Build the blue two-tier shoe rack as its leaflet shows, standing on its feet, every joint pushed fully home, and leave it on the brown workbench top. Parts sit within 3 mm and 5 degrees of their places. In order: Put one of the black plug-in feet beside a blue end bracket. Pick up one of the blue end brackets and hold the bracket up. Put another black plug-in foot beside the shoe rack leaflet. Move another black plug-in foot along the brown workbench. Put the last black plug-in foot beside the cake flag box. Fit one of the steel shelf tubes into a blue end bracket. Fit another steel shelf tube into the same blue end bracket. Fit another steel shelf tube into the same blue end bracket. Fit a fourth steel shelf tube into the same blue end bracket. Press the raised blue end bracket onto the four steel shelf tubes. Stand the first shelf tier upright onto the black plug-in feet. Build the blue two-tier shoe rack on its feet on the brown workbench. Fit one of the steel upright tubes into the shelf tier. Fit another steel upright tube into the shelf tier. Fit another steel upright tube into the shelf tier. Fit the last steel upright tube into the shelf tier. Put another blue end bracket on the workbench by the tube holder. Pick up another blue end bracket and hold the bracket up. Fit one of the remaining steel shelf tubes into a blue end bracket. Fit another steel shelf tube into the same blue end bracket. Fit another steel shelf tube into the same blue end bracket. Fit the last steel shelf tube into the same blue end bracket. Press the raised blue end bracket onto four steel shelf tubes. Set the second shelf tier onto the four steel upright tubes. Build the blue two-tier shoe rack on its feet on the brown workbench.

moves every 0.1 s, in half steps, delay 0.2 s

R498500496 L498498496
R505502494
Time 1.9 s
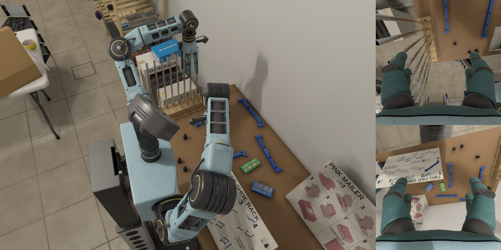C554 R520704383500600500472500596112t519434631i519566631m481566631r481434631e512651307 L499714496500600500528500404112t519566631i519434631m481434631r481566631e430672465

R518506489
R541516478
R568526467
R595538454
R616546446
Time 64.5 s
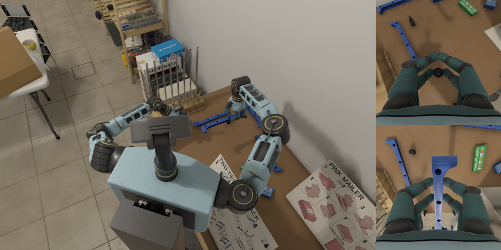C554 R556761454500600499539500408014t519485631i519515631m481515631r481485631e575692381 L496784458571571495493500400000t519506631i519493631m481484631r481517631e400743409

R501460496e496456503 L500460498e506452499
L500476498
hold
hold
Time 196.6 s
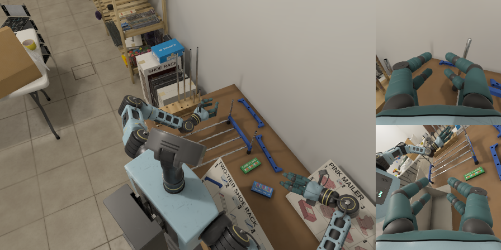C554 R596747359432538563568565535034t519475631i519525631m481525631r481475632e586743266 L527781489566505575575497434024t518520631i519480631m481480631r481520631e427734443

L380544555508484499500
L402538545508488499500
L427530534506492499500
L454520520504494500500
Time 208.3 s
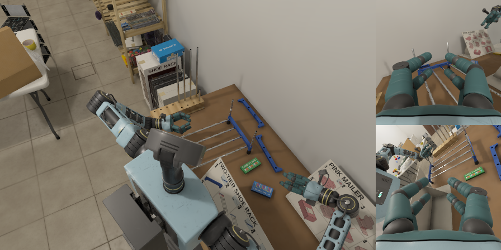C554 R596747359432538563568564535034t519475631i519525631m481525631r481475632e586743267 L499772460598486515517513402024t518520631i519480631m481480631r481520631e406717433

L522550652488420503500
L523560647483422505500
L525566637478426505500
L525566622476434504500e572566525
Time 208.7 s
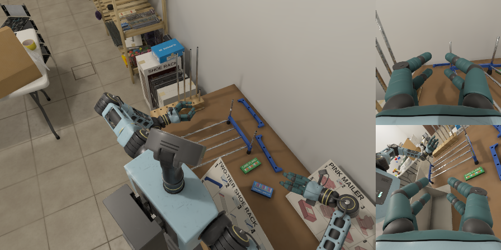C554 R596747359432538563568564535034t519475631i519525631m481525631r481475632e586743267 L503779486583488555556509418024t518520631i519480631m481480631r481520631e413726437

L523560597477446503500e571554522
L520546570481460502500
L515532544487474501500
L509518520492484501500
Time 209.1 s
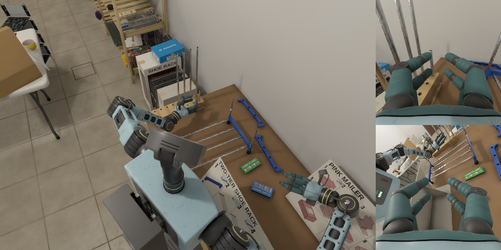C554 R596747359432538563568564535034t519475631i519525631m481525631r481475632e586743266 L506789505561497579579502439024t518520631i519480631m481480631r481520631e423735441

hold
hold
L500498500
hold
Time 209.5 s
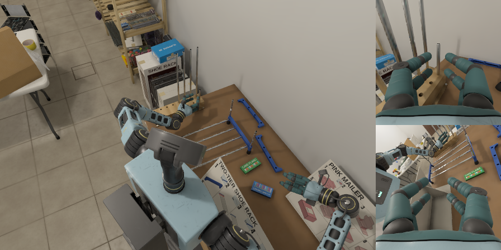C554 R596747359432538563568564535034t519475631i519525631m481525631r481475632e586743266 L507792507556500583583500444024t518520631i519480631m481480631r481520631e426737441

L500498500
L504498505
L510498513
L517498525
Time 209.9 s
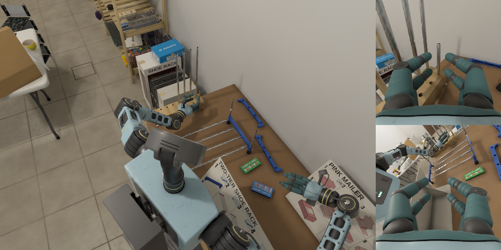C554 R596747359432538563568564535034t519475631i519525631m481525631r481475632e586743266 L507792508556500583583500444024t518520631i519480631m481480631r481520631e426737442

L524496535
L528496538
L528498538
L522498530
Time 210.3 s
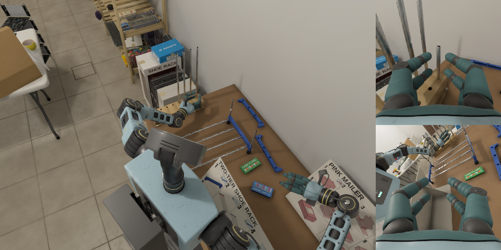C554 R596747359432538563568565535034t519475631i519525631m481525631r481475632e586743266 L511791514556500583583500444024t518520631i519480631m481480631r481520631e430739442

L514498522
hold
hold
hold
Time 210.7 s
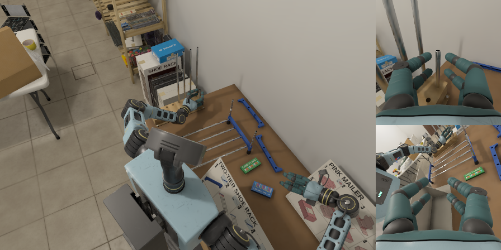C554 R596747359432538563568564535034t519475631i519525631m481525631r481475632e586743266 L514791518556500583583500444024t518520631i519480631m481480631r481520631e433741443

hold
Lt501496501i500505500m500504500r500495500
hold
L497498499t500496500i500505500m500504500
Lt500494500i500505500m500504500r500495500
Lt500494500i500505500m500504500r500495500
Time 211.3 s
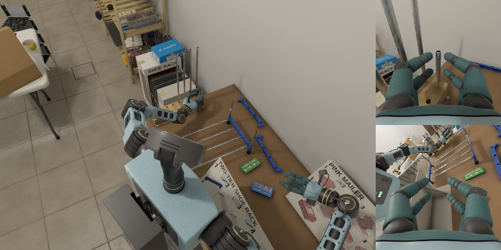C554 R596747359432538563568565535034t519475631i519525631m481525631r481475632e586743266 L514791518556500583583500444017t519517631i519484631m481483631r481516631e434741443

Lt500495500i500505500m500504500
Lt500494500i500505500m500504500r500495500
Lt500499499i500501499m500504500r500495500
Lt500498499i500503499m500501500r500499500
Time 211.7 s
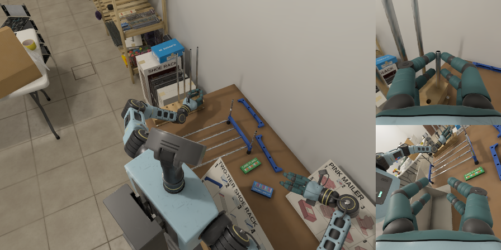C554 R596747359432538563568565535034t519475631i519525631m481525631r481475632e586743266 L514791518556500583583500444007t519511632i519488632m481487631r481512631e433741443

Lt500494497i500511496m500508497r500493497
Lt500489495i500518492m500515493r500486493
Lt500486494i500521490m500519491r500481490
L500494500
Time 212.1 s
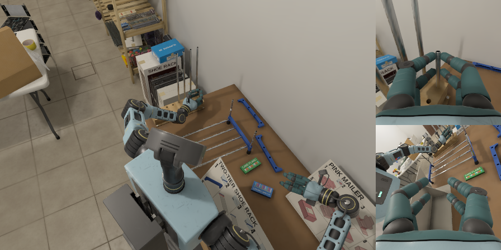C554 R596747359432538563568565535034t519475631i519525631m481525631r481475632e586743266 L514791518556500583583500444004t519510631i519489631m481489631r481510631e433741443

L499484498
L499466498
L497446499
L498428494502502499500
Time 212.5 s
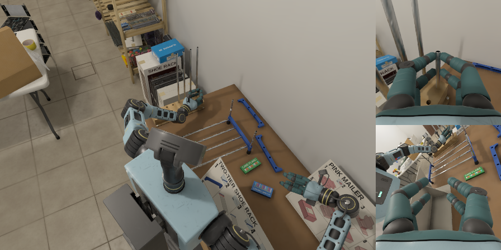C554 R596747359432538563568565535034t519475631i519525631m481525631r481475632e586743266 L514789518555500583583500445004t519509631i519489631m481489631r481510631e432740443

L494416485501504497500
L486418467501508497500
L474430446500512496500
L460450424500518496500
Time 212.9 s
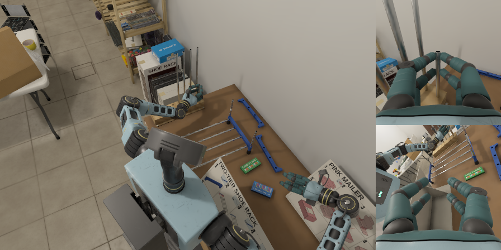C554 R596747359432538563568565535034t519475631i519525631m481525631r481475632e586743266 L513778516557500582582500443004t519509631i519489631m481489631r481509631e426733443

L449472402500524496500
L436488388501530497500
L428496381501532497500
L423498379501534497500
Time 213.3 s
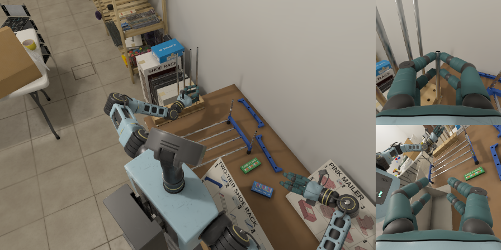C554 R596747359432538563568565535034t519475631i519525631m481525631r481475632e586743266 L506772502566499575575498434004t519509631i519489631m481489631r481509631e414724438

L421498378501534497500
L419496380501536497500e450440454
L416494382502536499500
L414492383502538499500
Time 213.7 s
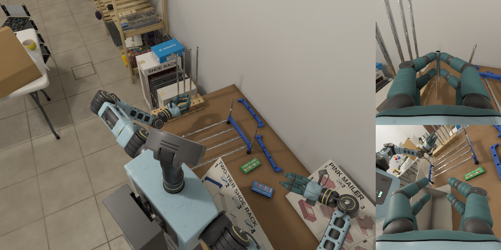C554 R596747359432538563568565535034t519475631i519525631m481525631r481475632e586743267 L494771482578498563563498422004t519509631i519489631m481489631r481509631e404713432

L410490384502538499500
L409488387501540502500
L407488388501540502500
L411488395501540502500
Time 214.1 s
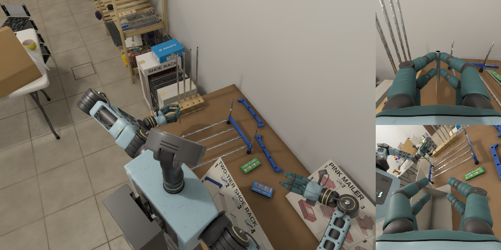C554 R596747359432538563568565535034t519475631i519525631m481525631r481475632e586743267 L478769462590498544544499410004t519509631i519489631m481489631r481509631e399703424

L415492406501538502500
L428494425499534503500
L445498443499528503500
L464500463499520503500
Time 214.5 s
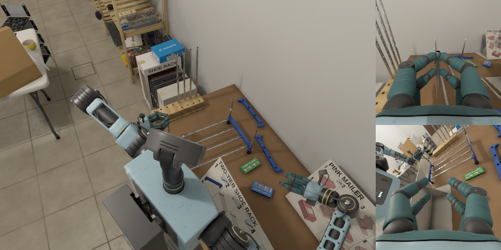C554 R596747359432538563568565535034t519475631i519525631m481525631r481475632e586743267 L467768448596499528528500404004t519509631i519489631m481489631r481509631e399694420

L478502479t500488495m500519490
hold
L496500495
hold
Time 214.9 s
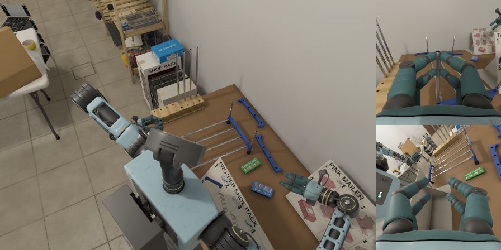C554 R596747359432538563568565535034t519475631i519525631m481525631r481475632e586743267 L462768443598500520520500402004t519509631i519489631m481489631r481510631e399693420

hold
L499506498502500499500
L499514498
L499524498
L500530496502500499500
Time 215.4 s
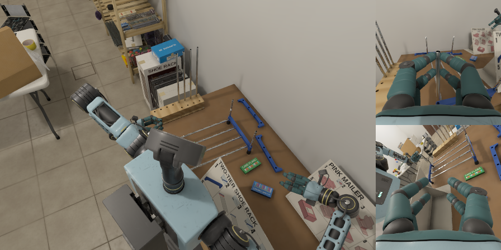C554 R596747359432538563568565535034t519475631i519525631m481525631r481475632e586743267 L462769443598500519519500402004t519509631i519489631m481489631r481510631e399694421

L500536496
L500536496
L501530497
L499524498
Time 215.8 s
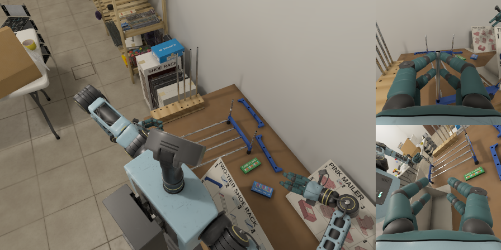C554 R596747359432538563568564535034t519475631i519525631m481525631r481475632e586743267 L462774443598499519519501402004t519509631i519489631m481489631r481510631e400699424

L499516498
L499510498
L499506498
hold
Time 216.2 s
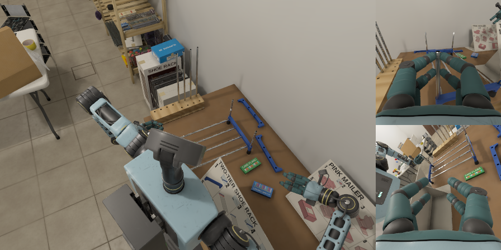C554 R596747359432538563568564535034t519475631i519525631m481525631r481475632e586743267 L462777443598499519519501402004t519509631i519489631m481489631r481510631e400702425

hold
hold
Rt500494500i500506500m500505500r500494500 Lt500491496i500516492m500514493r500487493
Rt500483500i500518500m500517500r500482500 Lt500497499i500506498m500505498r500495498
Rt500472500i500529500m500528500r500471500 Lt500501500i500499500m500499500r500501500
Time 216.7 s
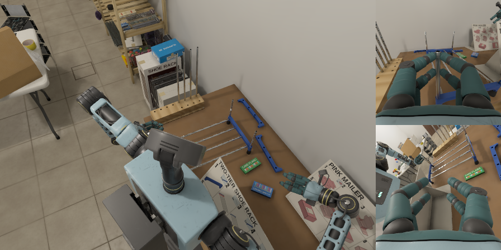C554 R596747359432538563568565535040t519472631i519528631m481528631r481473632e586743267 L462778443598500519519501402004t519509631i519489631m481489631r481510630e400702425

Rt500466500i500535500m500536500r500464500 Lt500503500i500497500m500497500r500503500
Rm500526499r500474498 Lt500505500i500495500m500495500r500505500
Rm500515498r500485498 Lt500511500i500490499m500489500r500511500
Lt500509500i500492499m500493500r500508500
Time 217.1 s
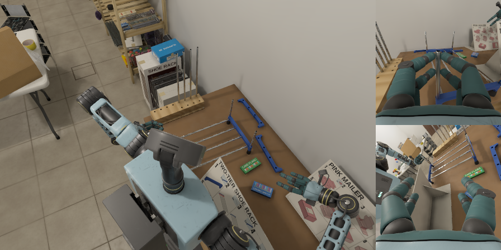C554 R596747359432538563568565535107t519438632i519560632m481560632r481439633e586743267 L462778443598500519519501402011t519513631i519486632m481486631r481513631e400702425

Lt500505500i500495500
Li500499500
Rm500501500
R500498500
R510494502498502494500 L492498497
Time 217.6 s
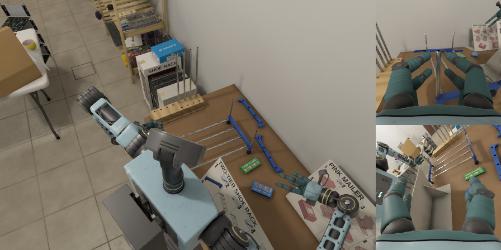C554 R596747359432538563568564535112t519434631i519566631m481565631r481434631e586743267 L462778443598500519519501402026t519521631i519479631m481479631r481521631e400702425

R520490506497506488500 L485500496
R542480512493512479500 L471500493
R559474516486516469500 L459500492
R579474516478520459500 L451500488
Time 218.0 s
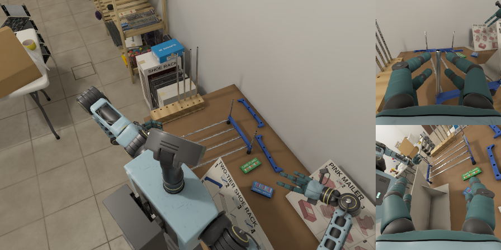C554 R599746360436542564572561532112t519434631i519566631m481566631r481434631e587742268 L460778443598500519519501402026t519521631i519479631m481479631r481521631e400702425

R590478511471524454500 L451500488e496500495
R590486502467524455500 L458500490
R583496495467522460500 L468500492
R565504489471516469500
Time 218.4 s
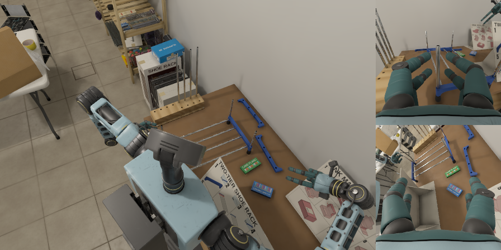C554 R613743363455564563587546515112t519434631i519566631m481566631r481434631e592736274 L453778441598500519519501402026t519521631i519479631m481479631r481521631e400702425

R545508489478512479500 L489498496
R526508491
R513504494493504494500
L499500498
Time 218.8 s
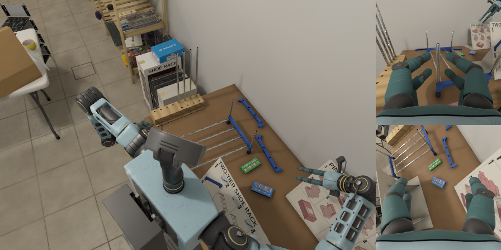C554 R623744361469577556594535503112t519434631i519566631m481566631r481434631e594732277 L451778441598500519519501402026t519521631i519479631m481479631r481521631e400702425

R501498497499500498500
hold
hold
B501502502
B505508508
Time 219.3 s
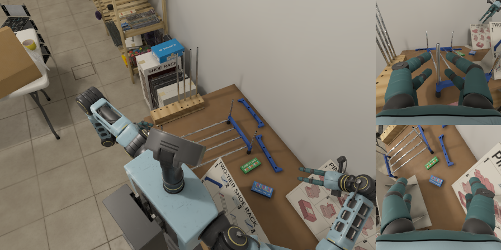C554 R623744361471578555594534502112t519434631i519566631m481566631r481434631e594732277 L450778441598500519519501402026t519521631i519479631m481479631r481521631e400702425

R497500499 B510518517
B515527526
B519536534
B523543541
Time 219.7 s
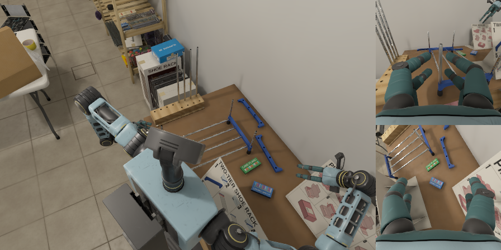C554 R621745370468578555594534506112t519434631i519566631m481566631r481434631e594732291 L446777444597500523523501403026t519521631i519479631m481479631r481521631e394702429

B526550547
B528554551
B530558554
B531559556
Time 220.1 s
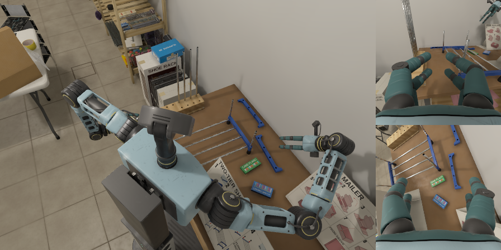C554 R606745417461578549592534519112t519434631i519566631m481566631r481434631e592732330 L421778464593500537537501407026t519521631i519479631m481479631r481521631e374702439

B531559556
B529558555
B528555552
B526550548
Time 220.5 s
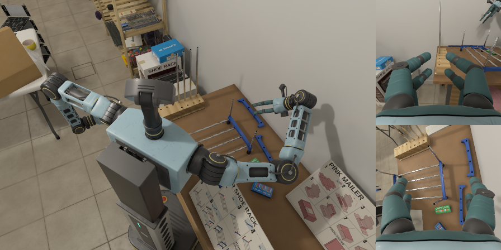C554 R584745461454578542588534533112t519434631i519566631m481566631r481434631e582732377 L395778480586500550550501414026t519521631i519479631m481479631r481521631e349702448

B523544542
B520537535
L504496494502500500500 B516529528
B511520519
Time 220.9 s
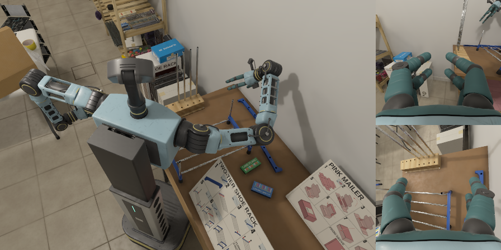C554 R557745497449578535583534545112t519434631i519566631m481566631r481434631e568732411 L367778489579500562562501421026t519521631i519479631m481479631r481521631e328702452

B506510510
hold
hold
hold
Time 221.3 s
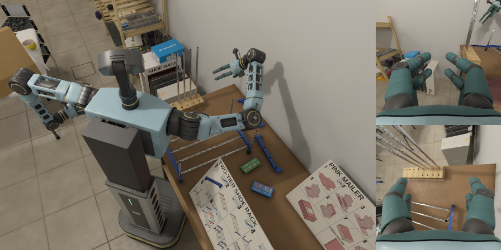C554 R547744509447578533581534549112t519434631i519566631m481566631r481434631e564732421 L357778492575499566566501425026t519521631i519479631m481479631r481521631e322702453

hold
hold
hold
hold
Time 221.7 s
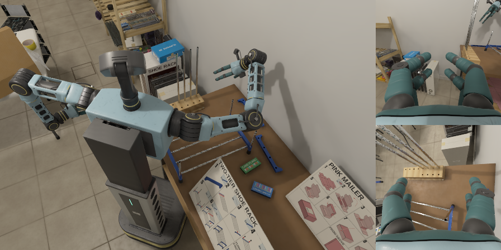C554 R548745509447578533580534549112t519434631i519566631m481566631r481434631e564732421 L358778492576499566566501424026t519521631i519479631m481479631r481521631e322702453

hold
R508512499500502496500
R516528504499504492500
R529552507494506481500
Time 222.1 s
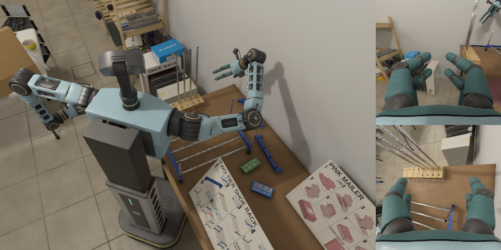C554 R548745509447578533581534549112t519434631i519566631m481566631r481434631e564732421 L358778492576499566566501424026t519521631i519479631m481479631r481521631e322702453

R545574509489510473500
R564598507482510460500
R576614504475510451500
R589622496470508446500
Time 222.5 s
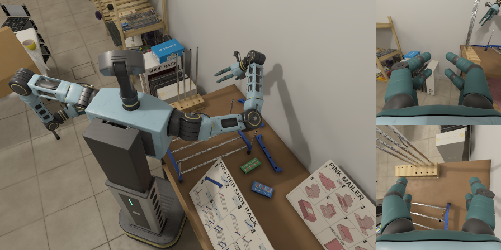C554 R554756510460586531587525543112t519434631i519566631m481566631r481434631e563733422 L358778492576499566566501425026t519521631i519479631m481479631r481521631e322702453

R594624488468506448500
R599624477467502454500
R598622467468498460500
R591612462473494471500
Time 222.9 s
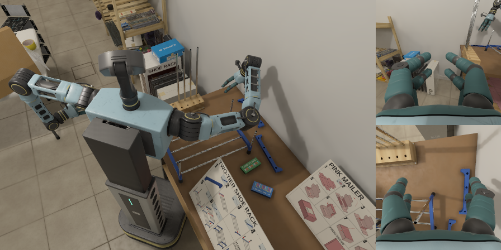C554 R570776509486598516592507538112t519434631i519566631m481566631r481434631e561734426 L358778492575499566566501425026t519521631i519479631m481479631r481521631e322702453

R579600461478492479500
R560578466485492486500
R541556474491492493500
R522532484
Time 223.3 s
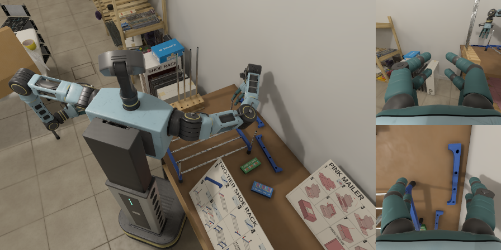C554 R583793503498600502591501540112t519434631i519566631m481566631r481434631e559736430 L358778492576499566566501425026t519521631i519479631m481479631r481521631e322702453

R511514491498498498500
hold
hold
hold
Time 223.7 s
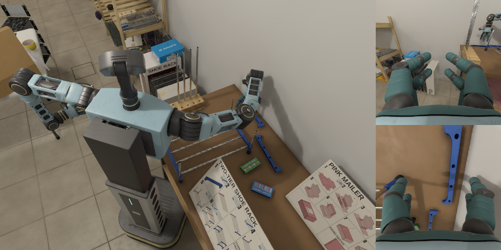C554 R586798502500600500591500542112t519434631i519566631m481566631r481434631e559737430 L358778492576499566566501425026t519521631i519479631m481479631r481521631e322702453

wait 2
R498510498
R500522496
R500542496
R500558496
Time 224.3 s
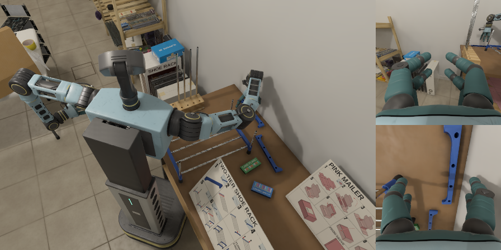C554 R586800501500600500591500542112t519434631i519566631m481566631r481434631e559737430 L358778492576499566566501424026t519521631i519479631m481479631r481521631e322702453

R500570496
R501576494
R501570494
R500560496
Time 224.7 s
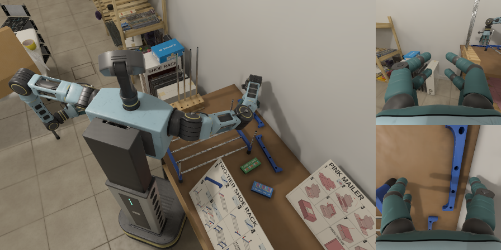C554 R586811501500600500591500542112t519434631i519566631m481566631r481434631e556741432 L358778492576499566566501425026t519521631i519479631m481479631r481521631e322702453

R498544496
R500530498
R500516498
hold
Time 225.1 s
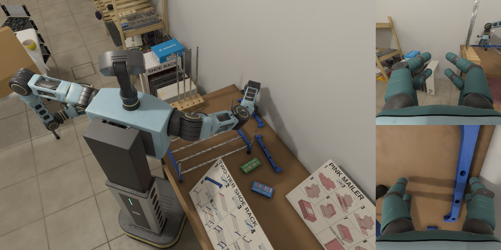C554 R586818501500600500591500542112t519434631i519566631m481566631r481434631e554743434 L358778492576499566566501425026t519521631i519479631m481479631r481521631e322702453

hold
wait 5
R502498498
hold
hold
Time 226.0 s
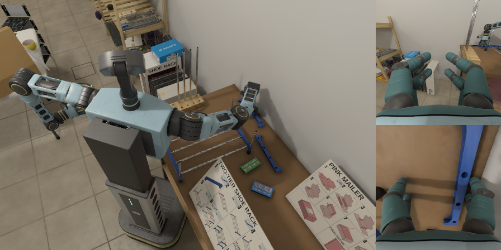C554 R587819501500600500591500542112t519434631i519566631m481566631r481434631e553744435 L358778492576499566566501424026t519521631i519479631m481479631r481521631e322702453

hold
Rt500505500i500495500m500495500r500505500
R498496498
Rt500504500m500495500r500505500
R500494498t500504500i500496500m500495500r500505500
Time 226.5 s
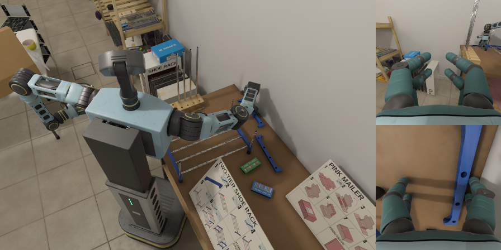C554 R587819501500600500591500542107t519439631i519562632m481562631r481438631e553744435 L358778492576499566566501424026t519521631i519479631m481479631r481521631e322702453

Rt500504500i500496500m500495500r500505500
Rt500504500m500496500r500504500
Rt500504500i500497500m500496500r500504500
Rt500504500i500497500m500496500r500504500
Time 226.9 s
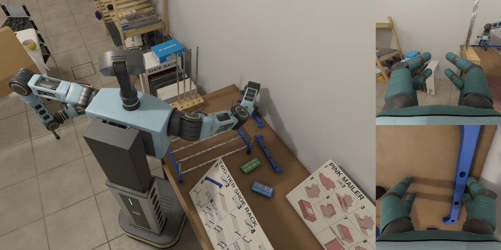C554 R587818501500600500591500542098t519444631i519557632m481556631r481444631e554743435 L358778492576499566566501425026t519521631i519479631m481479631r481521631e322702453

Rt500504500i500497500m500496500r500504500
Rt500504500i500497500m500496500r500504500
Rt500504500i500497500m500496500r500504500
Rt500504500m500496500r500504500
